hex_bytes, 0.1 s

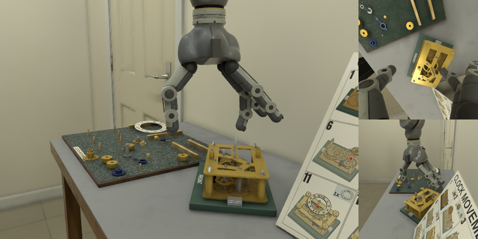R 56 133 568, 2 100 -1, 99 -1 11, 112, tips 0 -69 176, 30 122 159, 0 66 179, -30 124 157. Base. Camera 267, 0 22 97, 100 -1 0

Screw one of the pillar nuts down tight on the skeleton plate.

8008008008008008003A98007DC80D8007C1839800830808800800800800800800
